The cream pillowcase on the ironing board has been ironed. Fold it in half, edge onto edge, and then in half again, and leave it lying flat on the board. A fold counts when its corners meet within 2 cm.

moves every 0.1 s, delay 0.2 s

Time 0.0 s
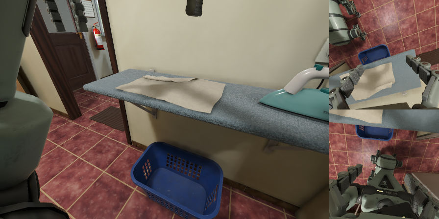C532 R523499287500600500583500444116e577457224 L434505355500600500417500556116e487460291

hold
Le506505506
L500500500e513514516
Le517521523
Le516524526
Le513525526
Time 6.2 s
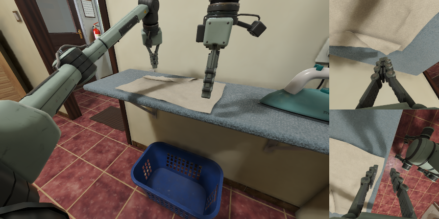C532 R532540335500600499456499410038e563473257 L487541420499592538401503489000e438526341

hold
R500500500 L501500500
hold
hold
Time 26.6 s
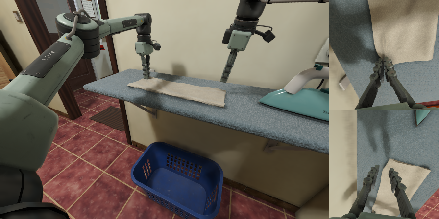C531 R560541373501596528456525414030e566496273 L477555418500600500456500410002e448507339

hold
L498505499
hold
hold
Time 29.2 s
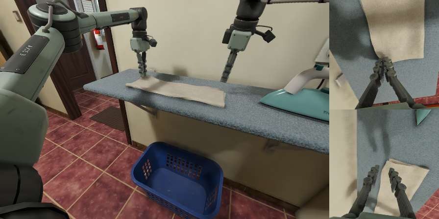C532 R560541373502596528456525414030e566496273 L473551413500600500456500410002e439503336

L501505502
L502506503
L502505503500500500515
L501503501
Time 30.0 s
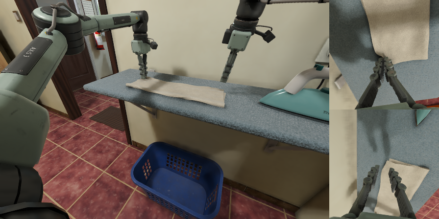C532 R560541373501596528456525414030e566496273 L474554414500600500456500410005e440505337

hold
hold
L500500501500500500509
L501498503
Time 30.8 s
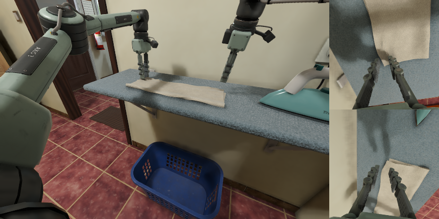C532 R560541373502596528456525414030e566496273 L475552416500600500456500410026e444505338

R499499494500493497500 L501491502501500500500
R497498491500488495500 L502488500503500500500
R496497489500483494513 L504485499503498500514
R496498487500480493500 L509485496502495500500
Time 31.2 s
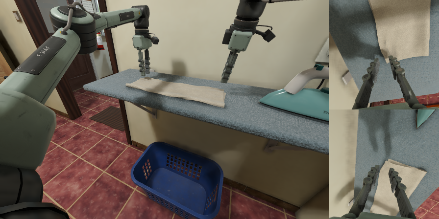C532 R560541371503596528468527409030e569492270 L476548417500600502456502410030e447503338

R496499486500479492500 L516487492502492500500
R495499485499479491500 L524489487501488500500
R494499485499478491500 L530492483500484499500
R495500485499478492500 L535494480500482499500e504488495
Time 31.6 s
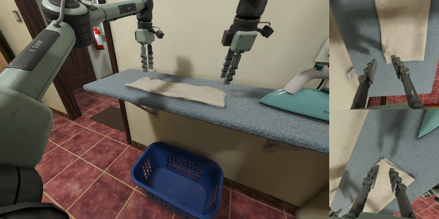C532 R558540365506596529501529404041e574486265 L483542414500600504467504406044e447500336

R495500485499479492500 L536495479500481499500
R495500485498479491500 L536495479499481499500
R495500485498478491500 L535496480499480499500
R495500485498478492500 L536496479499480499500
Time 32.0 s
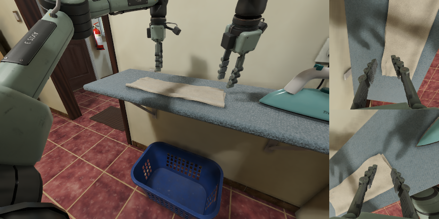C532 R555540358509595530536525410043e578482260 L498539404500600504495504400044e450495334

R495500485498479492500 L537495478500481500500
R495500487498481492500 L537496478500480500500
R496501488498483492500 L539498478500479499500
R497501490498486494500 L540501478499479499500e522492494
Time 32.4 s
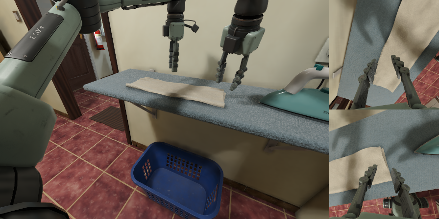C532 R553540352511594531566516426043e582480256 L515538395498600504526504403044e457492333

R497502492498488495500 L541503476499478499500
R498502493499490496500 L543504475500477499500
R498502494499491496500e500496496 L544506475500477499500
R498502494499492496500 L543506475500476500500
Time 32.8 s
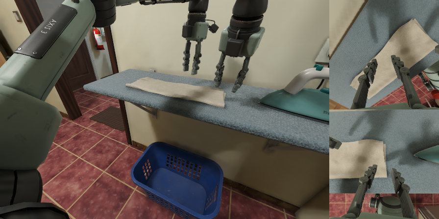C532 R552541348514594532580508441043e583479254 L533539384498600503556503417044e468489331

R497502494499492497500 L542506475500476500500
R498501494498492497500 L540506476500478500500
R499501495498493497500 L536505479500481499500
R498502496499495498500 L528504484500485499500
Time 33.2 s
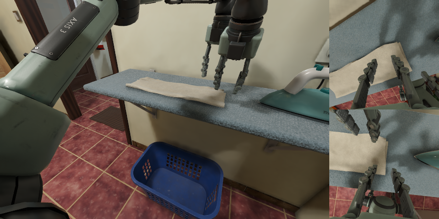C532 R551542345515594532587503451043e584477252 L552541373497600502582504442044e482489327

R499501497500496498500 L519502489500490500500
L510502495500495500500
hold
L499500500
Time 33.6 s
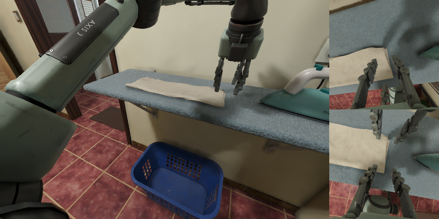C532 R550542344516593532590500457043e584477252 L561542368497600502590504457044e489490325

hold
R500501500 L500500500
R499505500 L500504501
R499509500 L500509501
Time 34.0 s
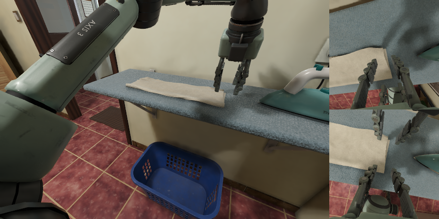C532 R550542344516594532590500457043e584477252 L561543368497600502590503457044e489490325

R499513500 L500513501
R499516499 L499516501e498502502
R499518499 L499518501e498502502
R499518500500501500500 L500517500
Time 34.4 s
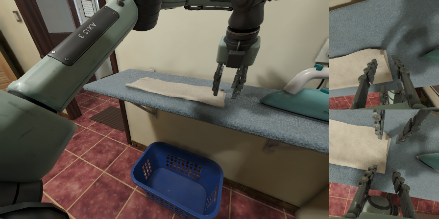C532 R550547344516594532590500457043e585479253 L561548368497600502590503456044e488491326

R499514500 L500515500
R499511500 L500511500e497507506
R500508500 L500508500e497508506
R500505500 L500505501e497506504
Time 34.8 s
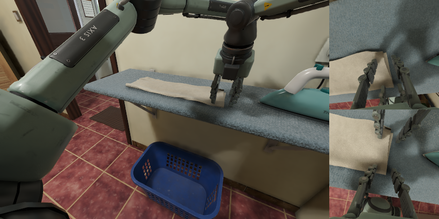C532 R549554344516594532590500456043e585480254 L561554368497600502590503456044e487493328

R501504499 L500503501
R501504500
hold
R501504500499500500491 L500503500499501500491
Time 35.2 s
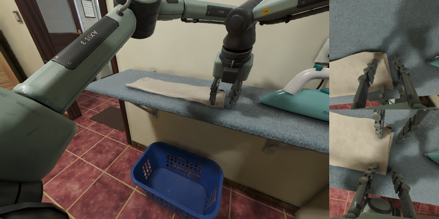C531 R549555344516593532590500456043e585481254 L561555369497600502590503456044e487495329

hold
L500503501500500500500
hold
hold
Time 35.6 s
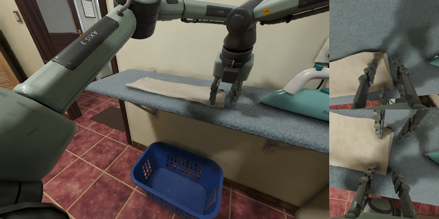C531 R549555344515593533590501456037e586481254 L560555369497600502590503456035e487495329

hold
R502504500499500499491 L501503500499500500491
R500504500 L500503500
R498504501499500499488 L498504501499500499490
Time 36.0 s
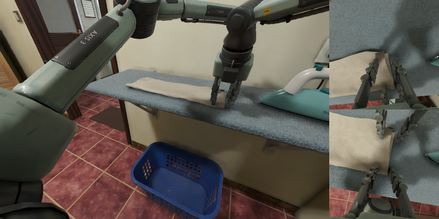C531 R549555344515593533590501456030e586481254 L560555369497600502590504456030e487495329

R497504502 L497504502500500499490
R497504502499500499490 L497504502500501500490
R497504502499500500491 L497504502499501500492
R496504502499500500494 L496504502499500500494
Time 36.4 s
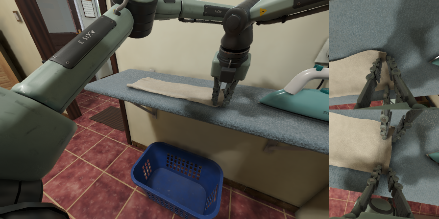C531 R548555345515593533590500456013e584481255 L559555369497600502590504456012e485494329

R496504502 L495504503
R495504503499500500495 L494504504
R495505503 L494505504
R495505502 L495505504
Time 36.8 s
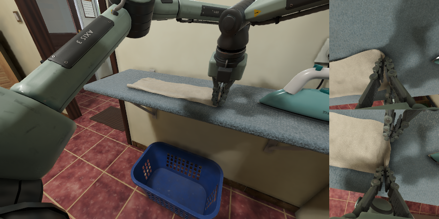C531 R546555346516593532590500456003e583481257 L557556370497600502590503456003e483494330

hold
hold
hold
hold
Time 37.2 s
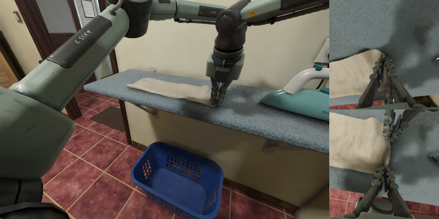C531 R545555346516593532590500456002e582482257 L556556371498600502590503456003e483494330

hold
R498501500 L498501502
R498496500e497497499 L498496502
R499489500498500501500e497495498 L500489501
R502481499 L502481499
R505476498499500501500 L505476497
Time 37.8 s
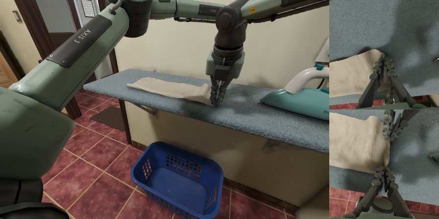C532 R545553346515594530590500456002e581481256 L556553371497600501590503456003e483494329

R509474496 L509474495
R514472494499501500500 L514472493501501499500
R517472492 L517472491
R519473490 L519473490501500499500
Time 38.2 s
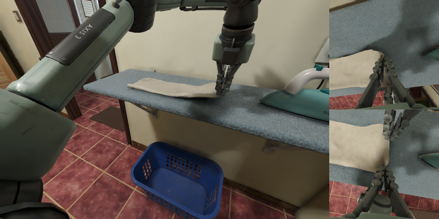C532 R549542344514595529590500456002e583478253 L560542369498600502590503455003e488491326

R521474490 L521474490501500498500
R522477489501500499500e510491481 L522477489502500497500
R523480488502500498500 L523480488503500497500
R525483487503500498500 L524483487504500496500
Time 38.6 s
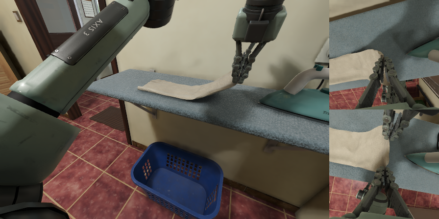C532 R558530340515594530590500455002e588474246 L569530364501600504589501455003e497489320

R526486487503500499500 L525486487504500494500
R523488488503500499500 L523488488504500494500
R520489489502500498500 L520489489504500495500
R516492492502500498500 L516492491503500496500
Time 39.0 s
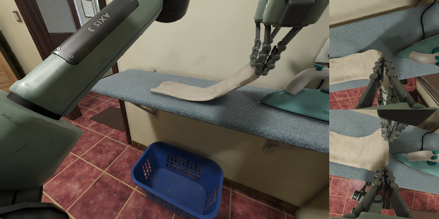C532 R569523334516592535590501456002e595473236 L579524358508599509589497455003e502487315

R511495494 L511495494502500497500
R506498497 L506498498
Re498497498
L500500500
